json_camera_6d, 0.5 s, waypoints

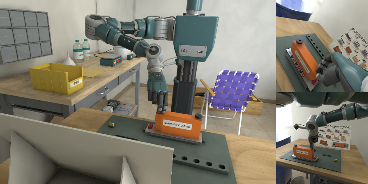R 88 64 738, -4 94 35, 11 35 -93, 17, tips 17 29 124, 23 63 126, 6 60 126, -10 43 55, -22 42 51. Base. Camera 1250, 4 -94 -35
{"arm": {"position": [0.088, 0.064, 0.738], "rotation": [0.993, -0.006, 0.116, 0.111, 0.351, -0.930], "gripper": 0.017, "thumb": [0.017, 0.029, 0.124], "index": [0.023, 0.063, 0.126], "middle": [0.006, 0.060, 0.126], "ring": [-0.010, 0.043, 0.055], "little": [-0.022, 0.042, 0.051]}, "base": [0.000, 0.000, 0.000]}

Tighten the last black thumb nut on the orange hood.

{"arm": {"position": [0.087, 0.064, 0.739], "rotation": [0.577, 0.305, -0.757, -0.816, 0.177, -0.551], "gripper": 0.002, "thumb": [0.017, 0.045, 0.120], "index": [0.022, 0.053, 0.123], "middle": [0.006, 0.053, 0.123], "ring": [-0.010, 0.042, 0.056], "little": [-0.021, 0.041, 0.051]}, "base": [0.000, 0.000, 0.000]}
